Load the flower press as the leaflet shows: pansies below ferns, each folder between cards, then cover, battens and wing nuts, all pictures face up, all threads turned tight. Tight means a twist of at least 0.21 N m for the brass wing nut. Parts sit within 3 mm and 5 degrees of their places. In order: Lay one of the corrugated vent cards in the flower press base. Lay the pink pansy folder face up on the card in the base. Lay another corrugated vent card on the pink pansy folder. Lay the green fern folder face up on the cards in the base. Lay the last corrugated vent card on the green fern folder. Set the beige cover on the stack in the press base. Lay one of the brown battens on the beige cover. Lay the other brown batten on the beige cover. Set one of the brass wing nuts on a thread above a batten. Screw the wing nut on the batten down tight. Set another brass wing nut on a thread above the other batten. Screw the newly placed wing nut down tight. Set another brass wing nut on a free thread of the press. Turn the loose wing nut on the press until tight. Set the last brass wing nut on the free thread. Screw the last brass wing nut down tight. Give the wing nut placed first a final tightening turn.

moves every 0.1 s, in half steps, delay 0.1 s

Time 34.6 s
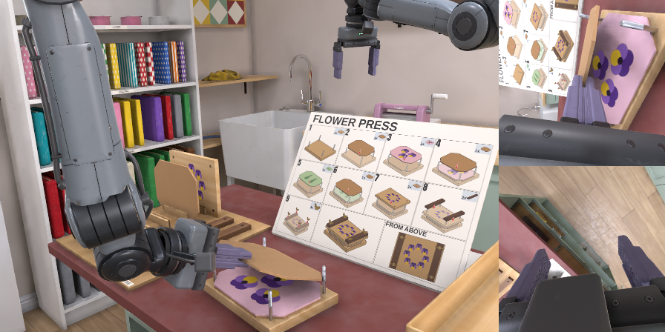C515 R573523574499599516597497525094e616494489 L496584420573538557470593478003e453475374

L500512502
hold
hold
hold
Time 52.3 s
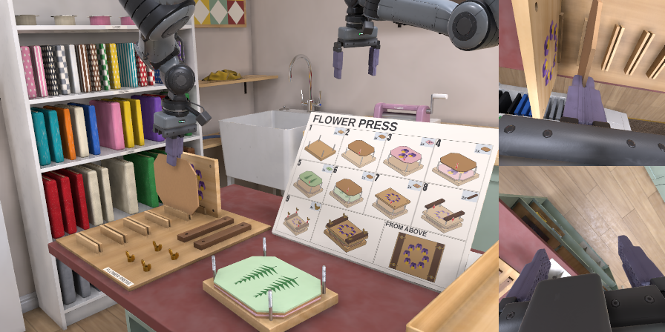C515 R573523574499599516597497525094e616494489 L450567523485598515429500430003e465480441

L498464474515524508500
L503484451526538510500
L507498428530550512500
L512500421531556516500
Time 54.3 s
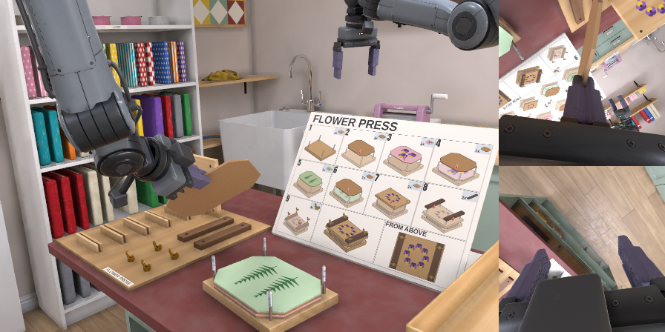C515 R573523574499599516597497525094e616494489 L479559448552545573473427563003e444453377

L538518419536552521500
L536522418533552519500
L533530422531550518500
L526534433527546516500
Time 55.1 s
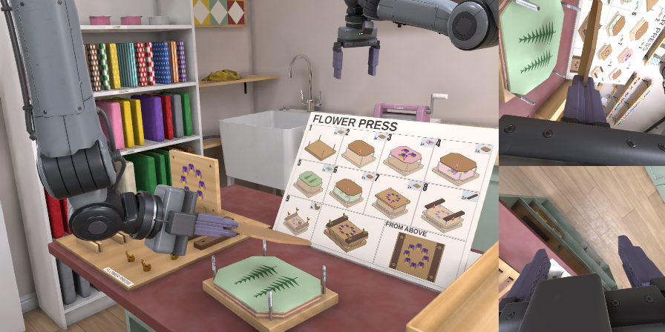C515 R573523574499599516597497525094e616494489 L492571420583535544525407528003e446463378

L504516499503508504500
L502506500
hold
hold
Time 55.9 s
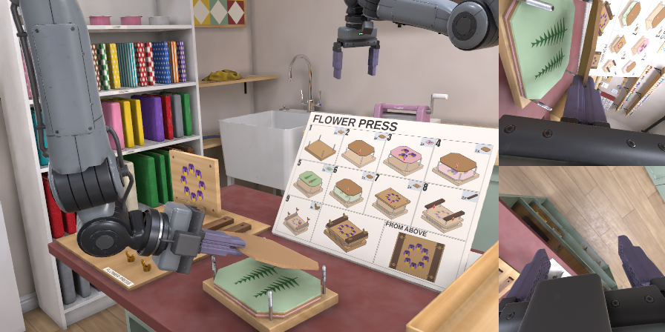C515 R573523574499599516597497525094e616494489 L495579419585536539529407523003e448470381

L503526504
L502524500500500500533
L500514500
hold
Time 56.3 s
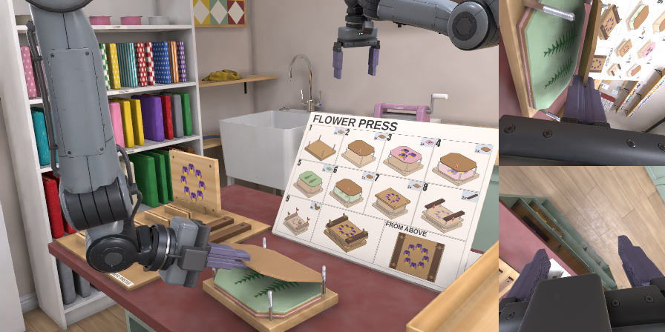C515 R573523574499599516597497525094e616494489 L496585420585536539529407523003e451476382

L500500500
hold
hold
hold
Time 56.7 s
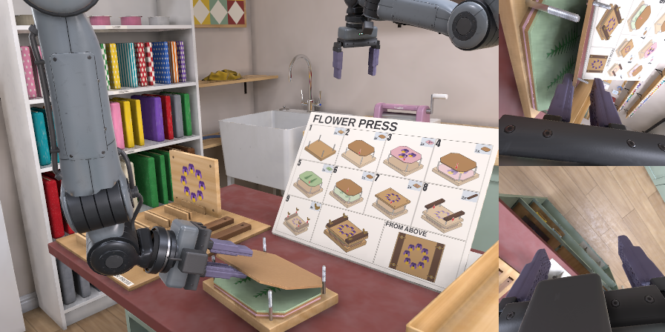C515 R573523574499599516597497525094e616494489 L496585420585536539529407523032e451476382

hold
L498502498
L495510497
L491520493
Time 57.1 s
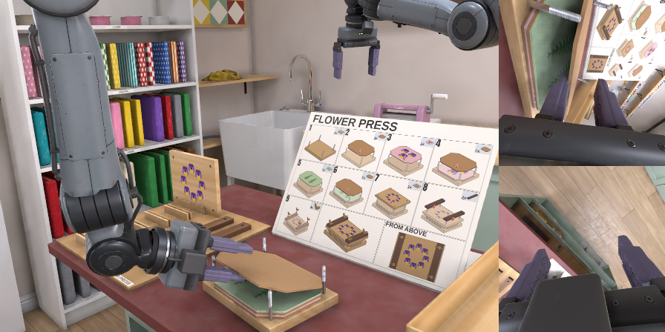C515 R573523574499599516597497525094e616494489 L496586420584536539529407523036e451476382

L491522491
L493518493
L495510497
hold
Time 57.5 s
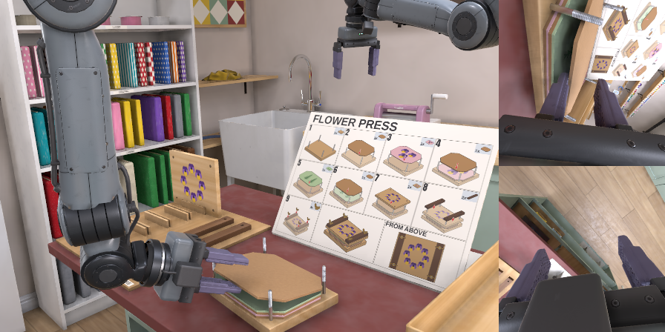C515 R573523574499599516597497525094e616494489 L494590419585536539529407523036e453480383

hold
hold
L482502487498500500504
L464500479498500502500
L460478502493500509500
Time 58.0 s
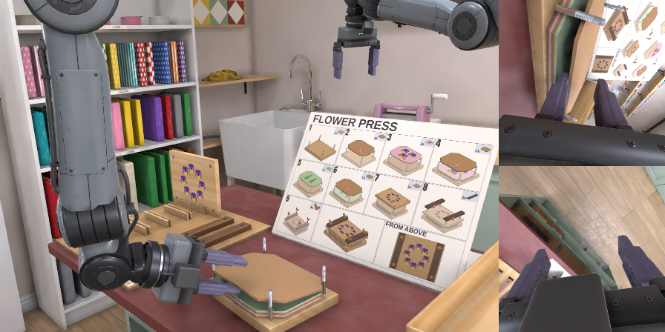C515 R573523574499599516597497525094e616494489 L491590417584537539530407524036e453481382

L463454536488502516500
L463446564487502520500
L467452578485500522500
L470458585484498525500
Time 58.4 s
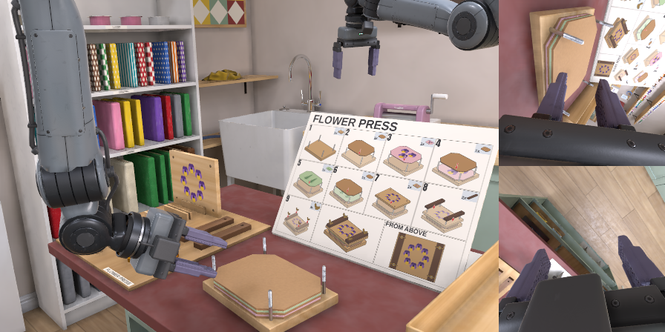C515 R573523574499599516597497525094e616494489 L483581426579550535541414531040e445464385

L469462592486496524500
L472466595486496526500
L474470597486494528500e490474526
L475474601486494528500e494486529
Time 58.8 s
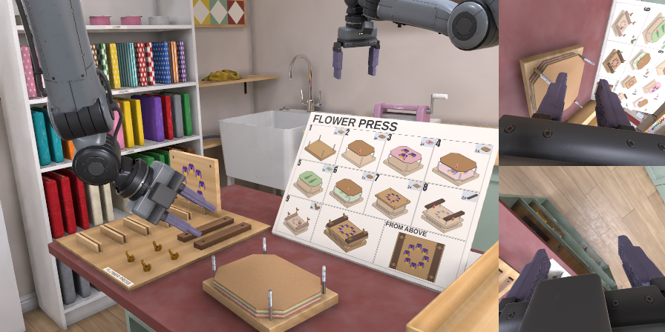C515 R573523574499599516597497525094e616494489 L477573446566569530556428542040e442455388

L475476603488494528500
L481480600488492528500
L481480602488490530500
L481482604488492530500
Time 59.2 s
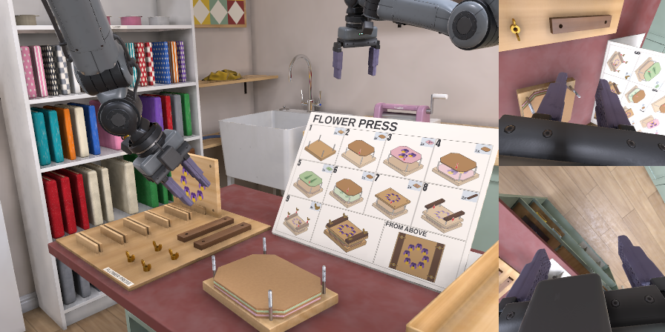C515 R573523574499599516597497525094e616493489 L472569466550582527566444550040e442456394

L483484604488492530500
L485484603488490530500
L485484603490490530500
L488484605490490530500e528514603
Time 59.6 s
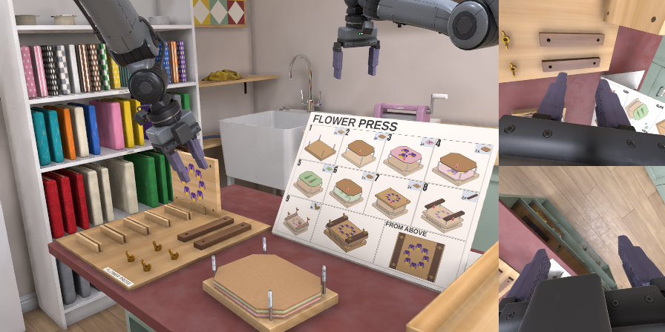C515 R573523574499599516597497525094e616493489 L468565489528593522572464559040e444461410

L490484605492490529500e535506610
L488484605492492529500
L489486603494492527500
L490488597496492525500
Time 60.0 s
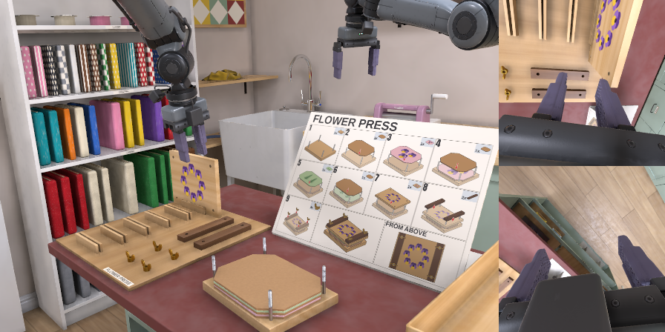C515 R573523574499599516597497525094e616493489 L465561512506598517573485566040e451463433

L491494584495492523500
L491506564499494518500
L494514541500496514500
L494512517
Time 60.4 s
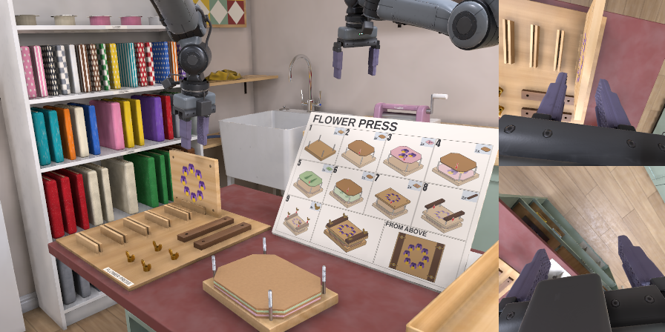C515 R573523574499599516597497525094e616493489 L463560531487598514571499571040e467464455

hold
hold
hold
L500502500
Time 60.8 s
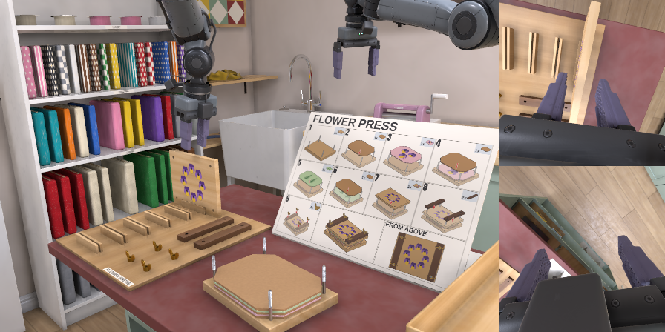C515 R573523574499599516597497525094e616493489 L462561533485598514571501571040e467464456

hold
L498512500500500502500
L494534503
L495544505502502500500
L497540507
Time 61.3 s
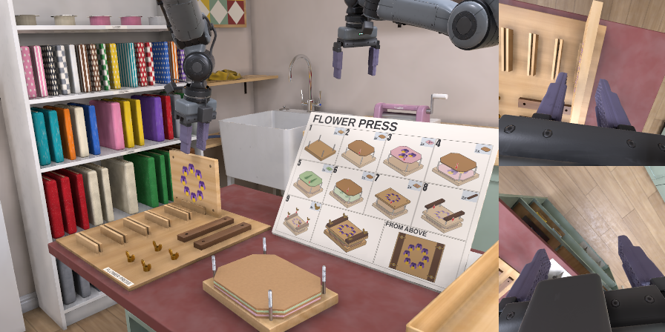C515 R573523574499599516597497525094e616493489 L461566533485598514571501571040e470467457

L495528505
L498512502
hold
hold
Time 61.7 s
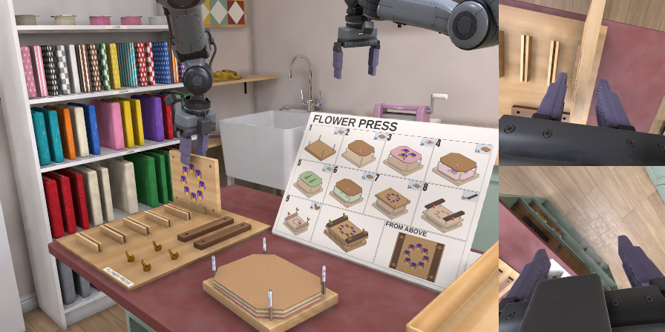C515 R573523574499599516597497525094e616493489 L461570534485598515571500570040e472469458

L500500502500500500460
hold
hold
hold
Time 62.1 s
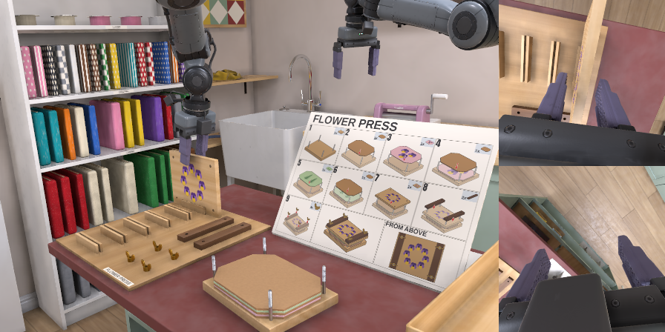C515 R573523574499599516597497525094e616493489 L461570534485598515571500570040e473469458

hold
hold
hold
hold
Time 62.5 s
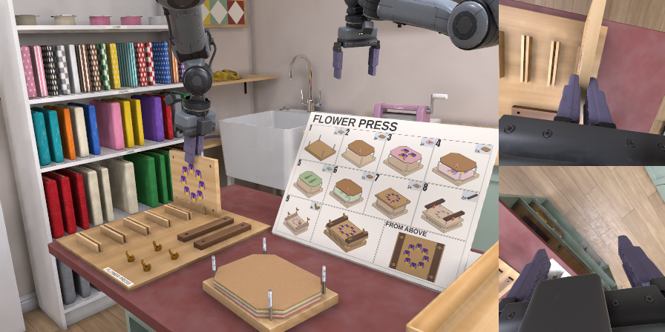C515 R573523574499599516597497525094e616493489 L461570534485598515571500570011e473469458

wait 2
L500474500
L502448500
L498434500502498500500
L503436493501494494500
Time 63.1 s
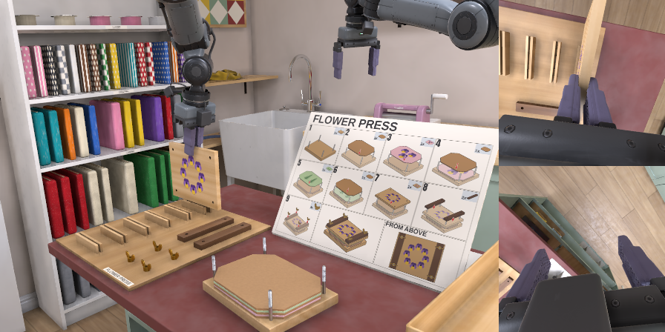C515 R573523574499599516597497525094e616493489 L461563534485598515571500570011e470466457

L510446470503484481500
L516454445505472469500
L518464418504464461500
L522466408502460457500
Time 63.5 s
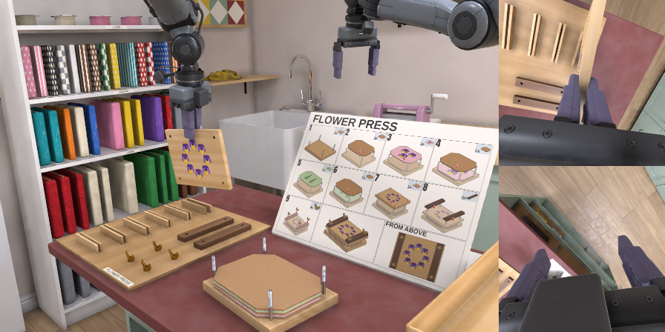C515 R573523574499599516597497525094e616493489 L464551523502598517554484583011e455462441

L525470401497458456500
L527474401493456456500
L525480401489454455500
L526484403487454453500e471480401
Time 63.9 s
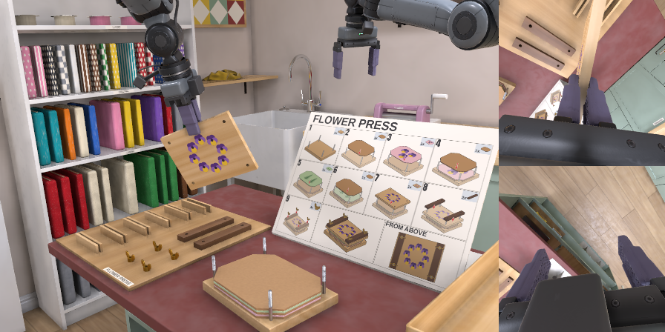C515 R573523574499599516597497525094e616493489 L470545501528594519517476596011e445461418

L526490405485456456500e478476406
L524494407481456456500e485476413
L525498411477456455500e490470423
L523502414477458455500
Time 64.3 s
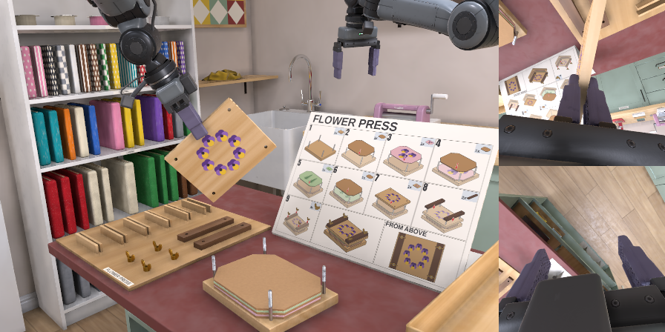C515 R573523574499599516597497525094e616493489 L475544481551584520477491597011e441455399

L521506414475460457500
L520510416471460458500
L520514420469460456500
L520516420469462456500
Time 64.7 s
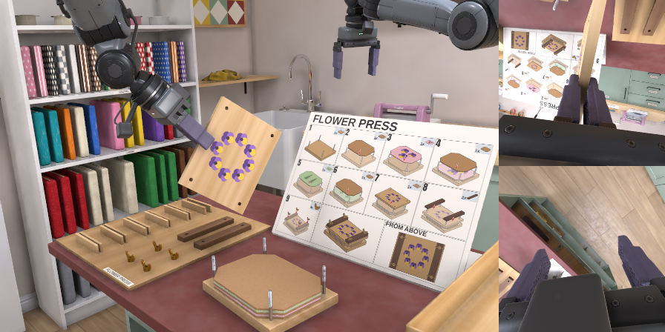C515 R573523574499599516597497525094e616493489 L479545465567570523453517586011e441450389

L516520421467466456500
L515526423465468457500
L515532425465468457500
L515536425465470457500
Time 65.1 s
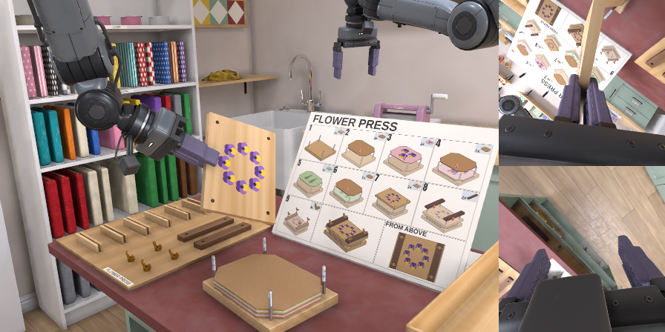C515 R573523574499599516597497525094e616494489 L483551448581552527445555563011e442448384

L513540425463472457500
L511546427463474455500
L511554426465476455500
L509560428465478455500
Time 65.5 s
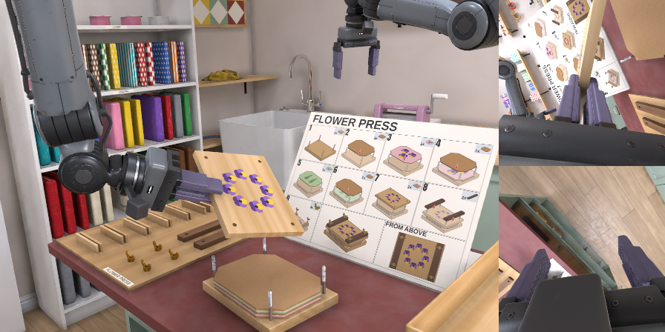C515 R573523574499599516597497525094e616493489 L486560431589531534459585532011e443457382

L506564434469482458500
L505566443474486461500
L504564457479490467500
L501558469484494474500
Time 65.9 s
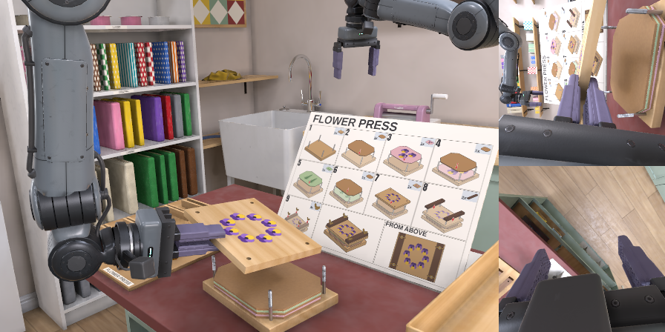C515 R573523574499599516597497525094e616494489 L487574417591511541485599507011e452478380

L502546484489496481500
L501534496494498489500
L500518502497498494500
hold
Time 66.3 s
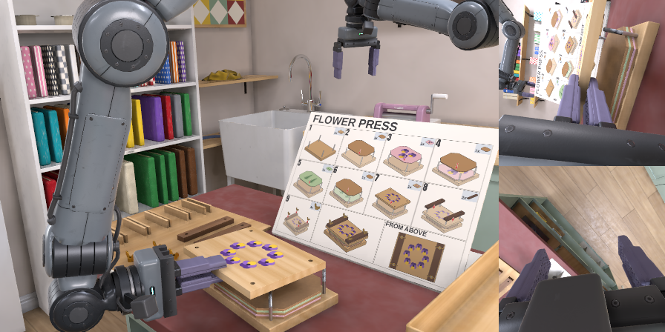C515 R573523574499599516597497525094e616493489 L488584413590503543498600499011e464495385

hold
hold
hold
hold
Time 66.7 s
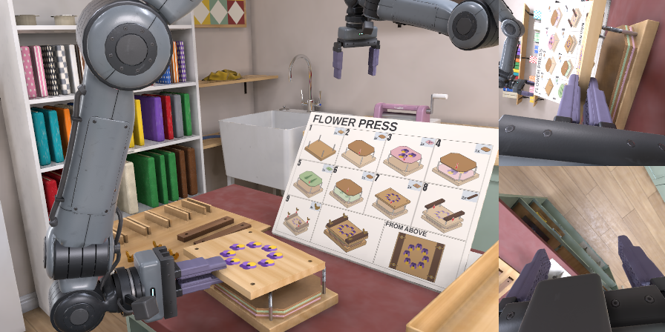C515 R573523574499599516597497525094e616494489 L487584413590503543498600499011e465496386

L500498502502500498500
hold
L500498502
hold
